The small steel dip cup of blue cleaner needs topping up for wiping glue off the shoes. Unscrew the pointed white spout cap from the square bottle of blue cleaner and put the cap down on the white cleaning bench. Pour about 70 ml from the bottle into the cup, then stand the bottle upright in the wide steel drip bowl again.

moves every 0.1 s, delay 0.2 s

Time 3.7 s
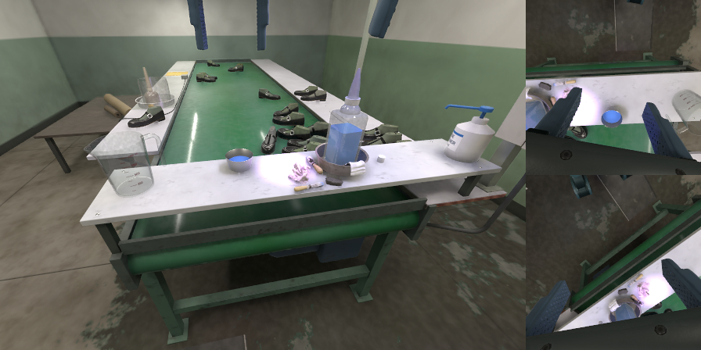C534 R535504305488598513404485524110e596479255 L487506344500600500400500508069e448480287

R489517553505518526500e516519514 Le495502502
R492515551503519529500e519522513 L500502500
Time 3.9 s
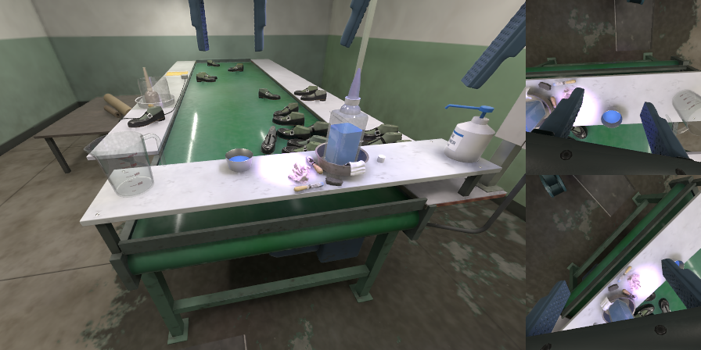C534 R532508316477595520410471533110e598482259 L487507344500600499400500508068e447480288

R495513547500519530500e520524511 L499503500
R499512543498520531500e521525508 L499503500
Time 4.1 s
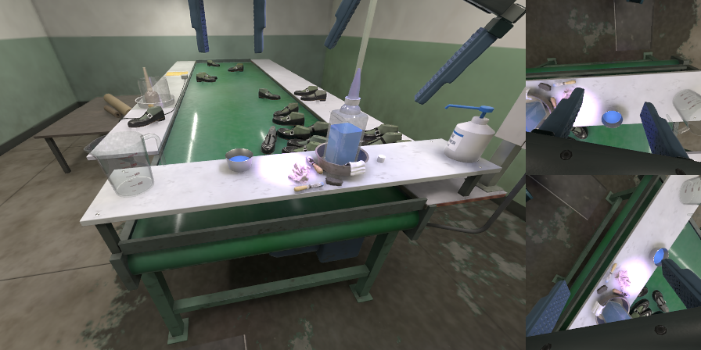C534 R530511327462589526422454543110e601486262 L487507344500600500400500509068e446480288

R503510540497521531500e521525505 L499502500500501500500
R508510539495522531500e520525504 L499502500
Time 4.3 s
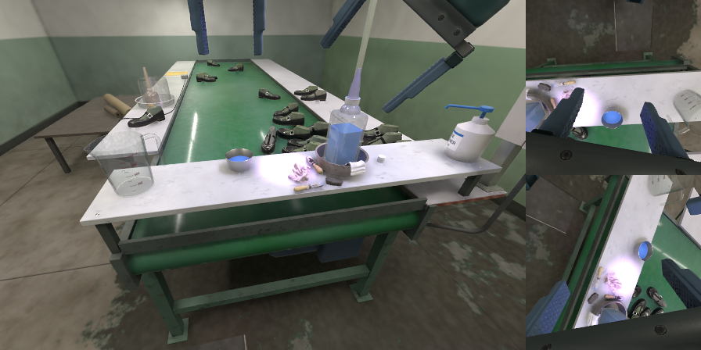C534 R529514336448579532440439553110e605490264 L487508344500600500400500509068e445480288

R512510539494521530500e517525503 L499502500
R516512540493521530500e515524504 L499502500
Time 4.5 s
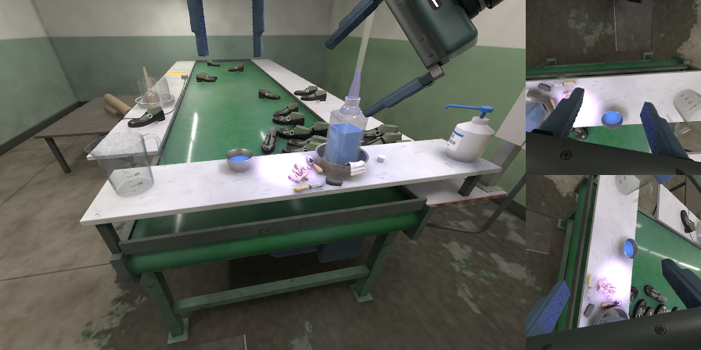C534 R530516344437567539464430562110e609496266 L486508344500600500400500510068e445480288

R520514541492522529500 L500502500
R522519542491523528500 L500502500
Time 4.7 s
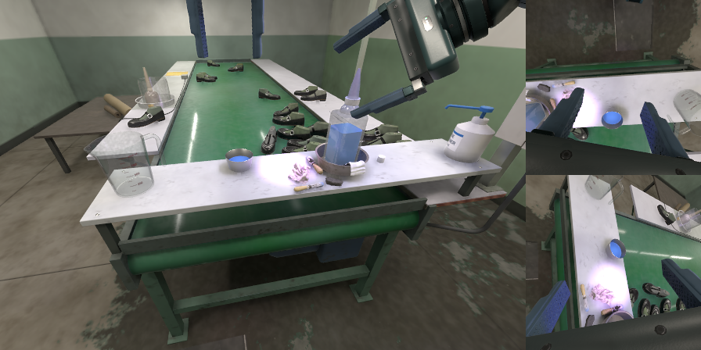C534 R532518352430555545489429569110e612500266 L486508344500600500400500510068e444480288

R524523542491523527500 L499502500
R526526541491523526500 L499502500500501500500
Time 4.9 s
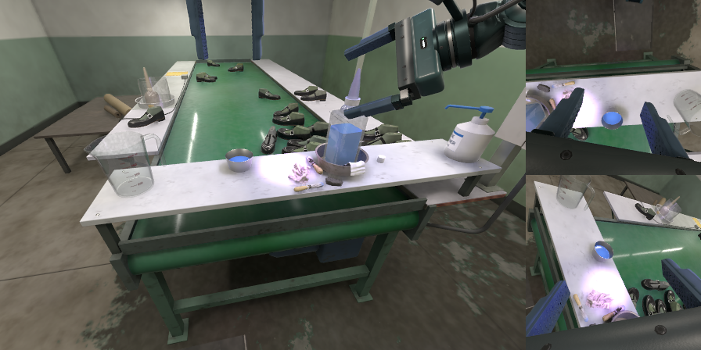C534 R535520359427546552509432573110e615506268 L486509344500600500400500510068e444480288

R528529538491523524500 L499502500
R530533535492523522500 L499502500
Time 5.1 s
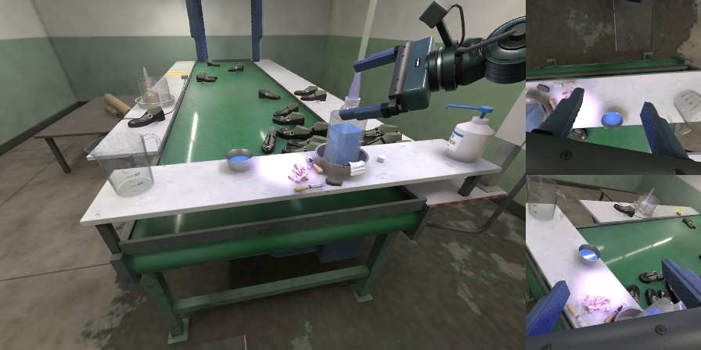C534 R541526370430533563539444573110e617510269 L486510344500600500400500510068e443480288

R531535532492522521500 L499502500
R531538529492522519500 L499502500
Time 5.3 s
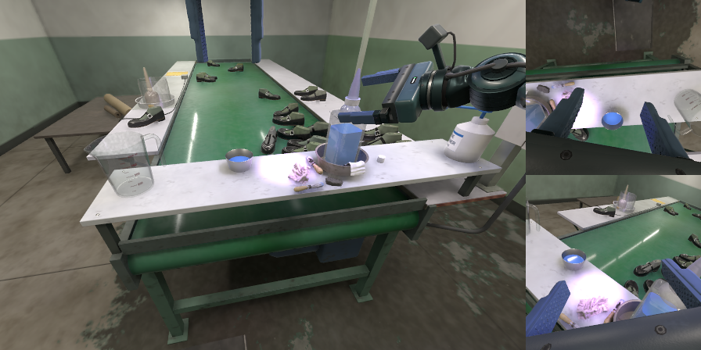C534 R547533378436526572559458568110e618514271 L486510344500600500401500511068e443480288

R530540527493522518500 L500502500
R527539522494520515500 L499502500500501500500
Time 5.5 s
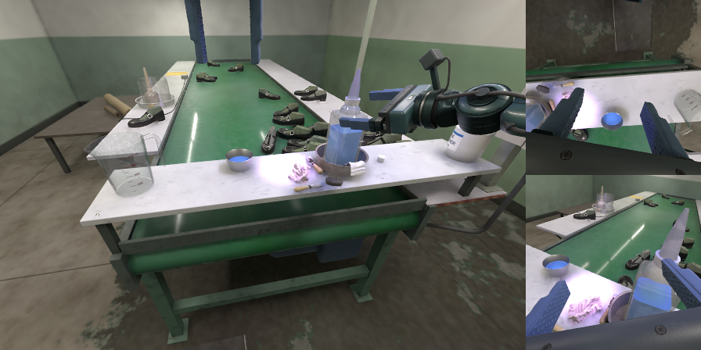C534 R554540384444522580575472560110e618518273 L486511344500600500401500511068e443480288

R525536518494518513500 L499502500
R520528514495514509500 L499502500
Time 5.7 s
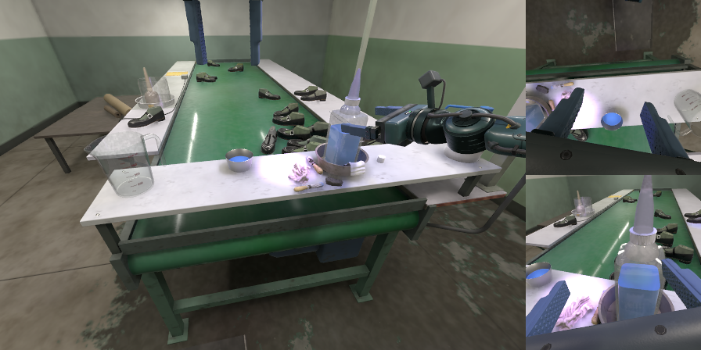C534 R560549390455520587586485548110e618521275 L486511344500600500401500511068e442480288

R514522510496511506500 L499502500
R509513505498507504500
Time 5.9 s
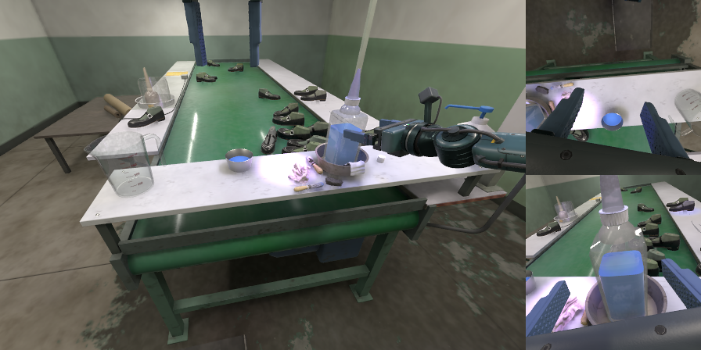C534 R565556393464520591592495538110e617524277 L485511344500600500401500512068e442480288

R503506502
R501501500
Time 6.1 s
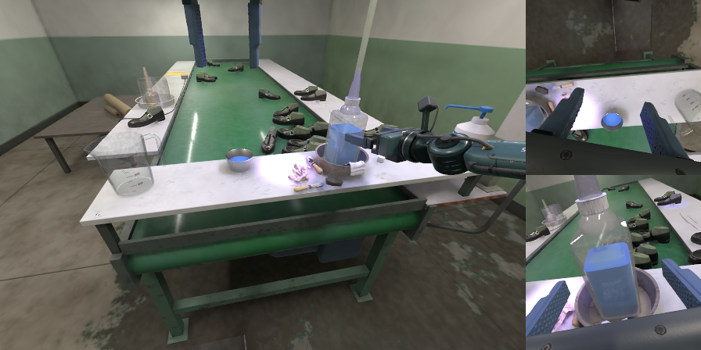C534 R568560395469521593595499531110e616525279 L485512344500600500401500512068e441480288

hold
hold
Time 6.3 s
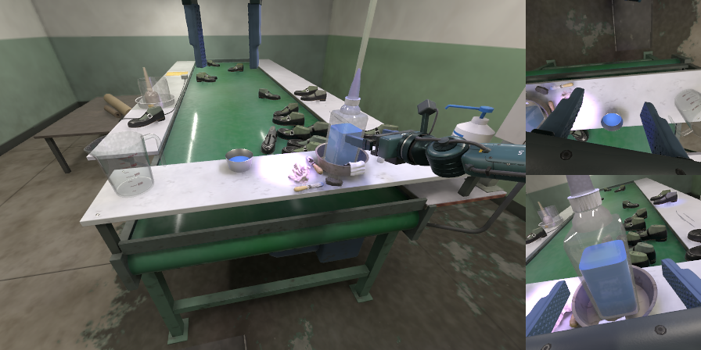C534 R568561395470521593595500530110e616526280 L485512344500600500401500512068e441480288

R496501501
R491503504
R486506510
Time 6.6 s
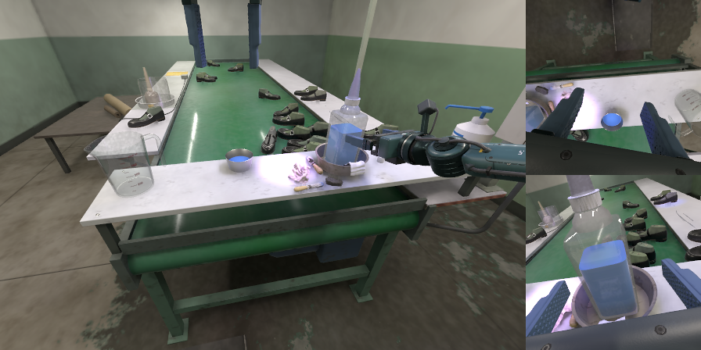C534 R568560395470521593595500530110e616526280 L485512344500600500401500512068e441480288

R485508518500500500490
R486508526
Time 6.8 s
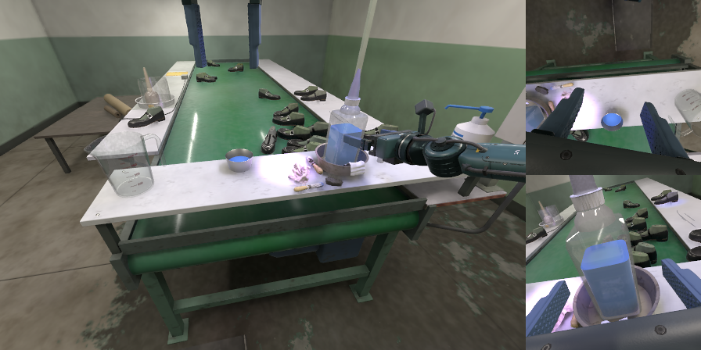C534 R567561396470521593595500531110e615526281 L485512344500600500401500512068e441480288

R488508530
R490507528
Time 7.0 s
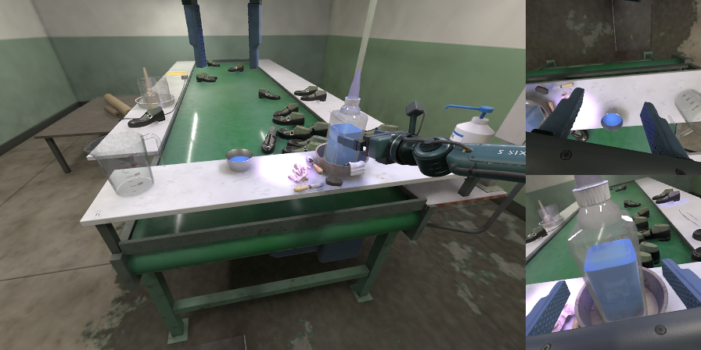C534 R564563399470521593595500530107e612527285 L485512344500600500401500512068e441480288

R493506523
R495504517
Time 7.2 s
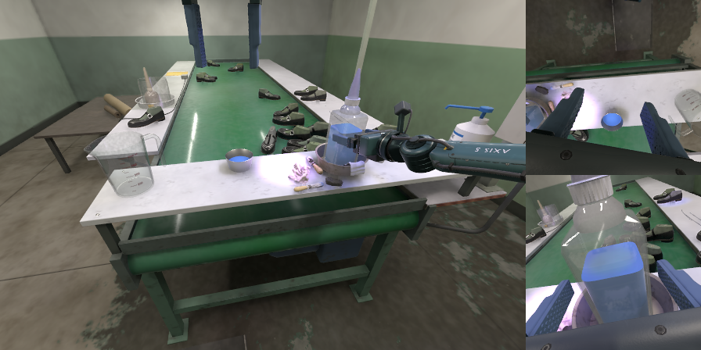C534 R561564406470521593595500531100e607530289 L485512344500600500401500512068e441480288

R496503513
R497501508
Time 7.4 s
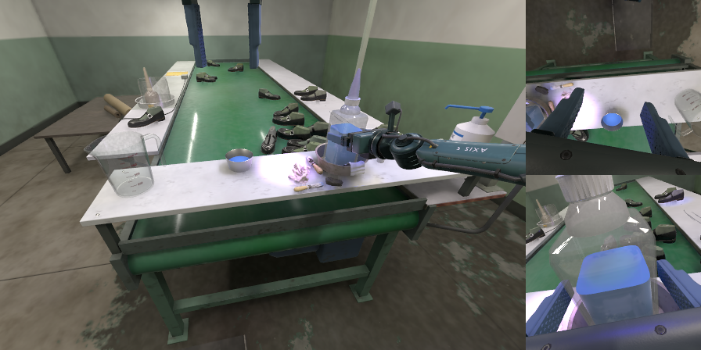C534 R559565411470521593595500531100e603532293 L485512344500600500401500512068e441480288

hold
hold
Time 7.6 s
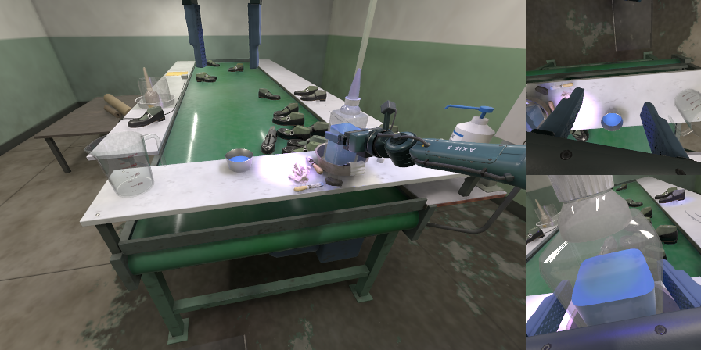C534 R558566414470521593595500531100e601534295 L485512344500600500401500512068e441480288

R501500500500501500477
R501500500
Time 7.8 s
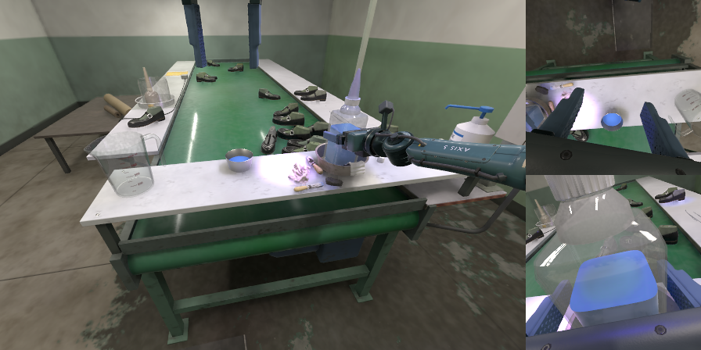C534 R558566415470521593595500531100e600535296 L485512344500600500401500512068e441480288

hold
hold
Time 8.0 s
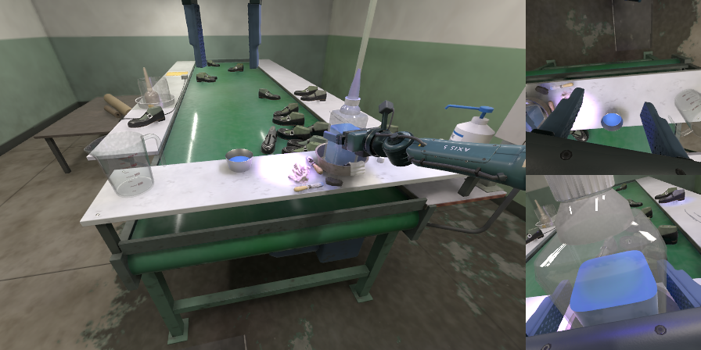C534 R558566415470521593595500530097e600534296 L485512344500600500401500512068e441480288

hold
R500494500
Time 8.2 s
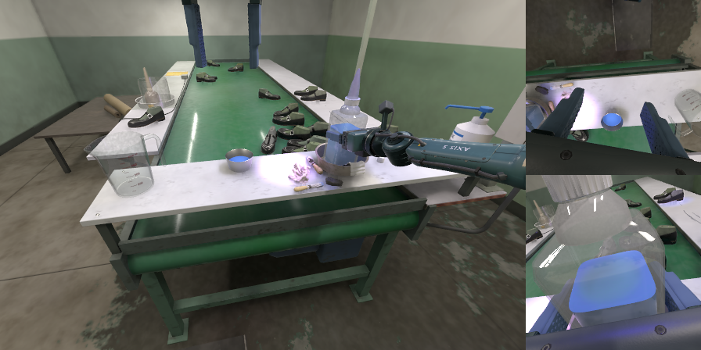C534 R558566415471521593595500530082e600534296 L485512344500600500401500512068e441480288

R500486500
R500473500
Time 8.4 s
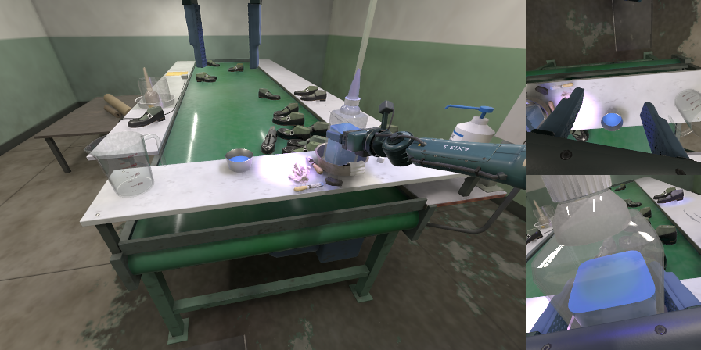C534 R558566415471521593595500530082e600534296 L485512344500600500401500512068e441480288

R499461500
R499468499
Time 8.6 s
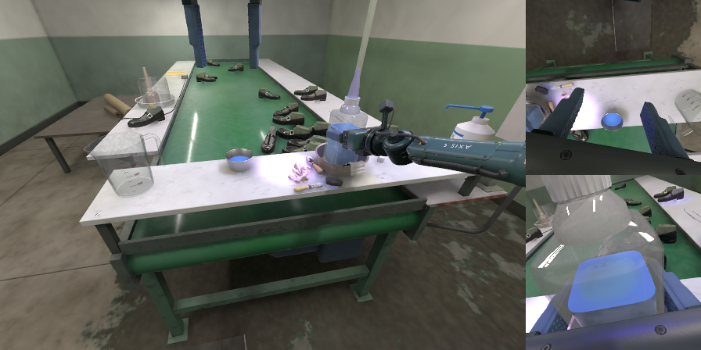C534 R558565414471522593595500530082e600532295 L485512344500600499401500512068e441480288

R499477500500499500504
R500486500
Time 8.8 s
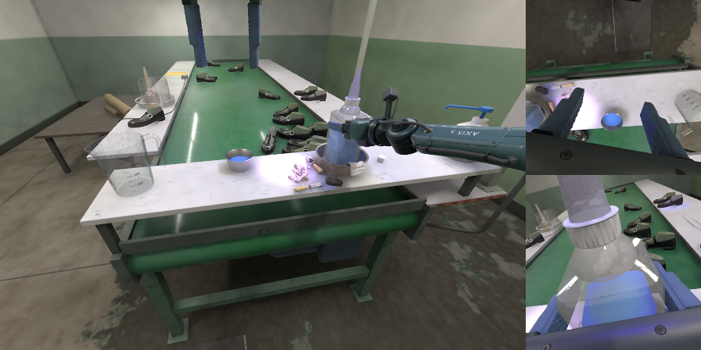C534 R558557415471521593596500530083e599526295 L485512344500600500401500512068e441480288

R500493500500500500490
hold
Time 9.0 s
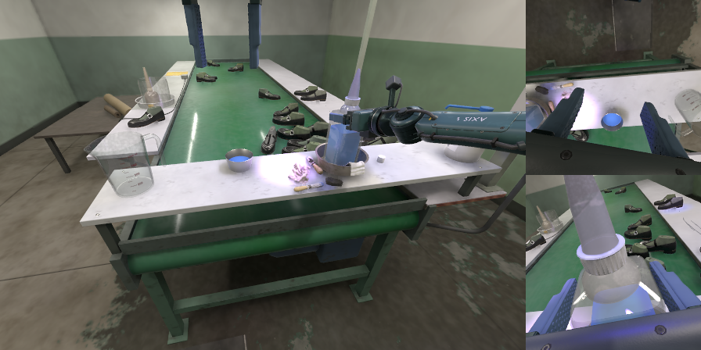C534 R558552415471521593595500530084e598522294 L485512344500600499401500512068e441480288

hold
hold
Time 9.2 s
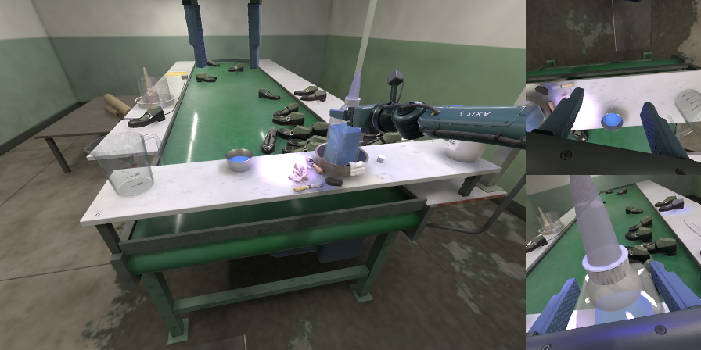C534 R558550415470521593595500530085e598521294 L485512344500600500401500512068e441480288

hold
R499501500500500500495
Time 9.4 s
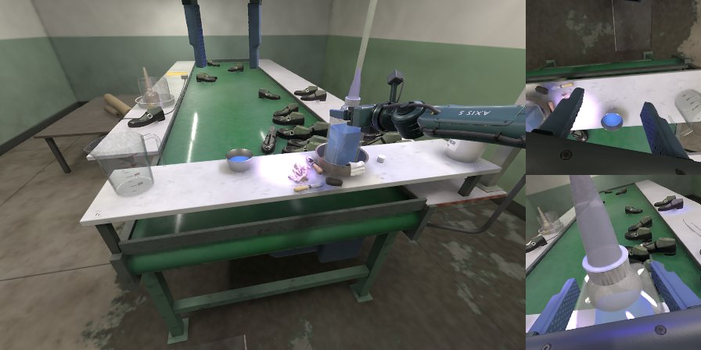C534 R558550415471521593595500530085e598521294 L485512344500600500401500512068e441480288

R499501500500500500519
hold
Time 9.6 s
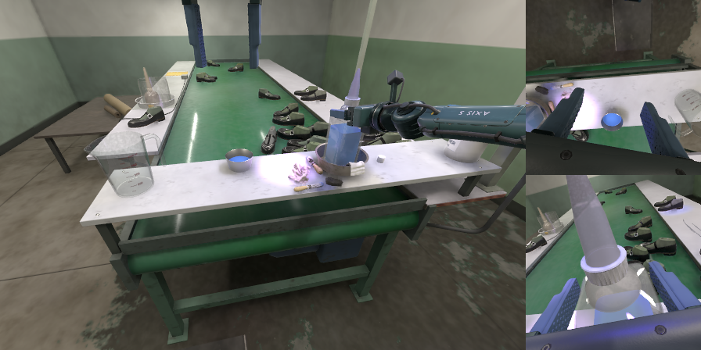C534 R558550415471521593595500530082e598521294 L485512344500600500401500512068e441480288

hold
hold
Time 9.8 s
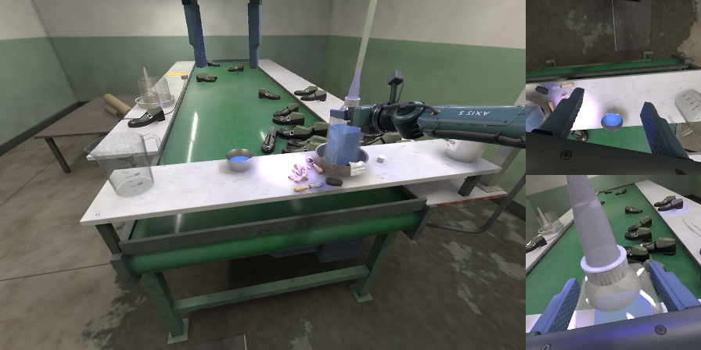C534 R558550415471521593595500530082e598521294 L485512344500600500401500512068e441480288

hold
hold
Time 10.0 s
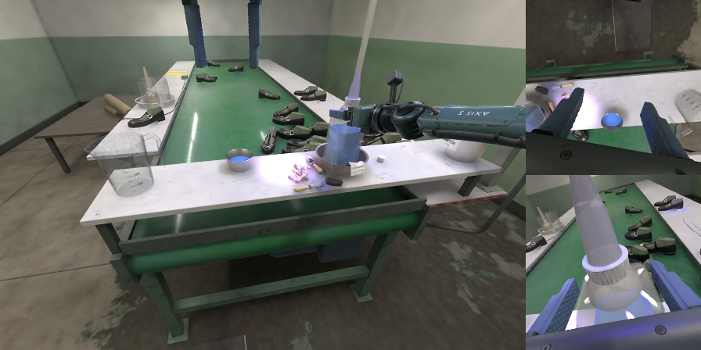C534 R558550415471521593595500530090e598521294 L485512344500600500401500512068e441480288

R501502500
R501510500
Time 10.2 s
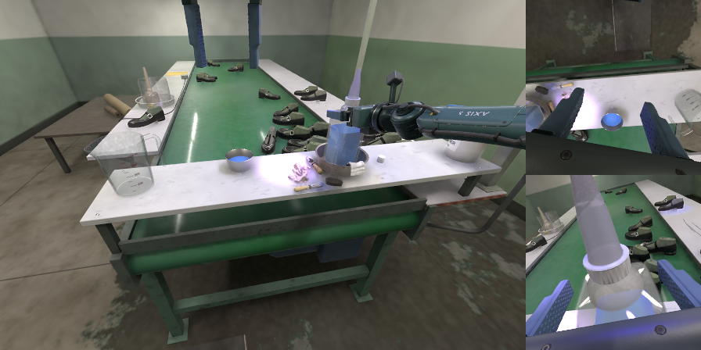C534 R558550415471521593595500530101e598521294 L485512344500600500401500512068e441480288

R500520500
R500530500
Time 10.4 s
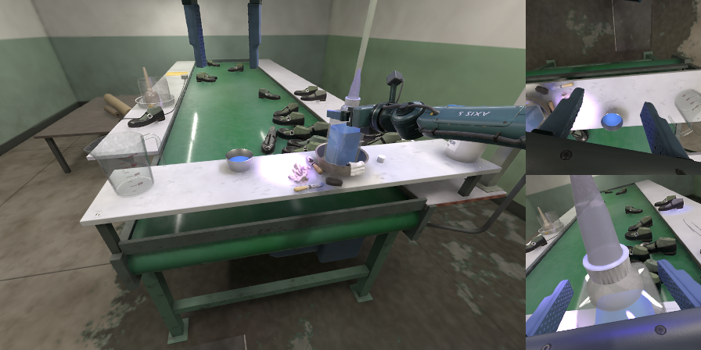C534 R558550415471521593595500530101e598521294 L485512344500600500401500512068e441480288

R500533500
R501528500
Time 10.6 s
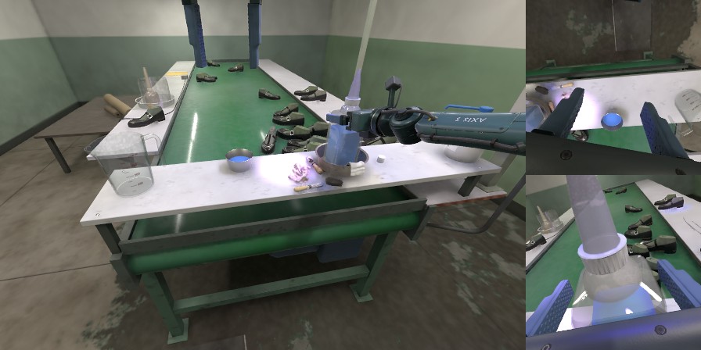C534 R558554415471521593595500530101e599524295 L485512344500600500401500512068e441480288

R500519500
R501509500
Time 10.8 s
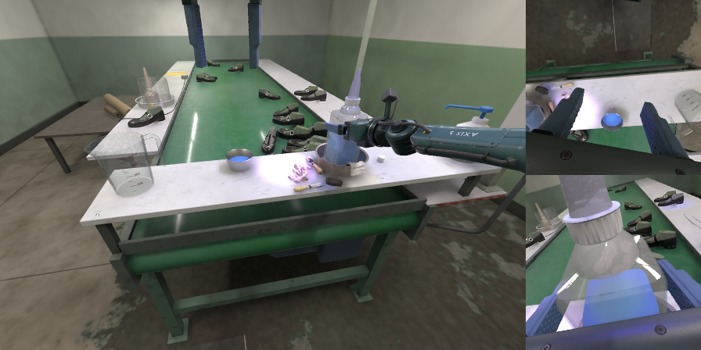C534 R558561415471521593595500530101e600530295 L485512344500600500401500512068e441480288

hold
hold
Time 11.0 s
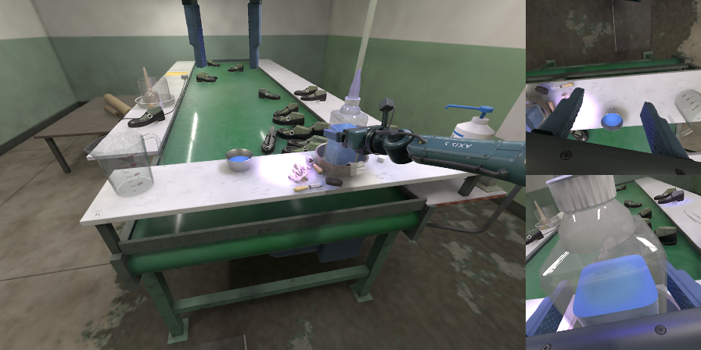C534 R558565415471521593595501530101e600534296 L485512344500600500401500512068e441480288

R500500500500500500475
hold
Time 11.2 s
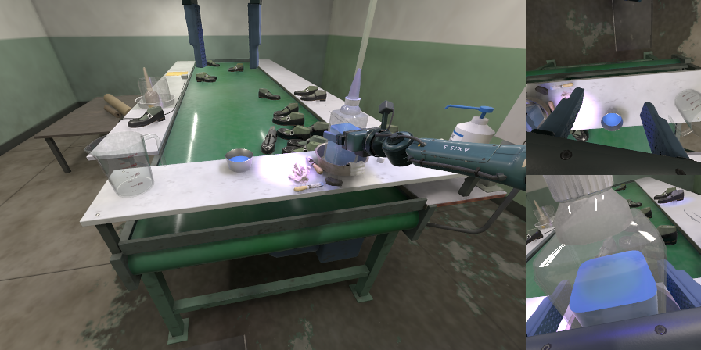C534 R558566415471521593595500530101e600535296 L485512344500600500401500512068e441480288

hold
hold
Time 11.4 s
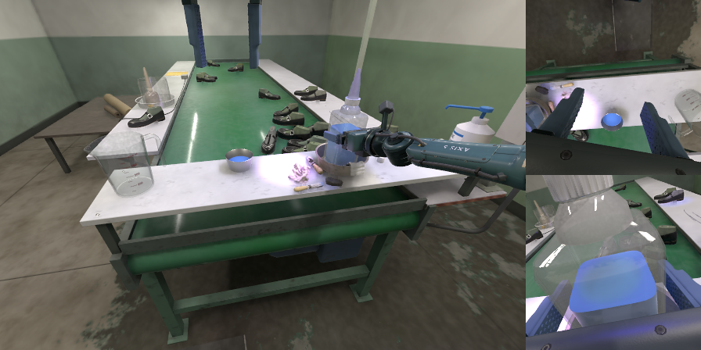C534 R558566415471521593595500530100e600535296 L485512344500600500401500512068e441480288

R499500500
hold
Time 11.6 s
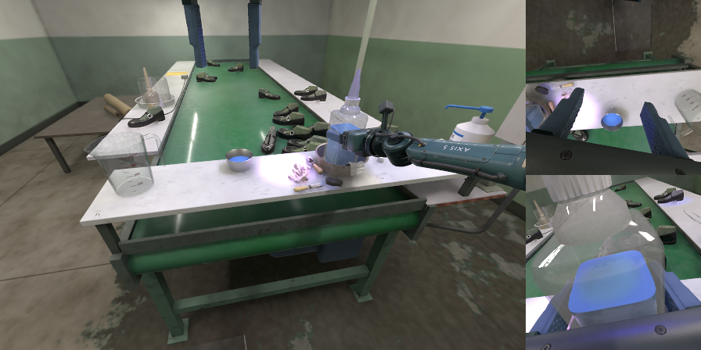C534 R558566415471521593595500530082e600535296 L485512344500600500401500512068e441480288

R499497500500500499493
R499489500500500499504
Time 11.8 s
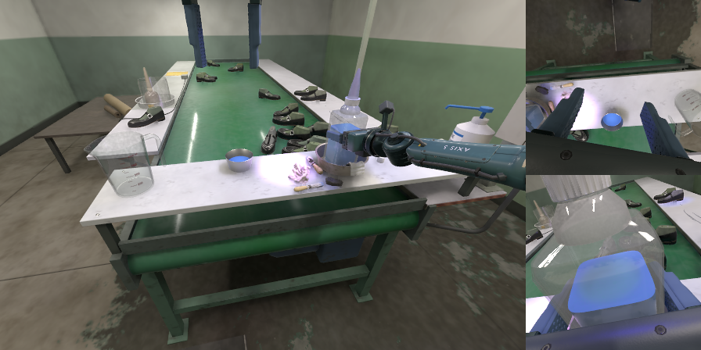C534 R558566415471521593595500530082e600535296 L485512344500600500401500512068e441480288

R499478500
R500465500501500501500
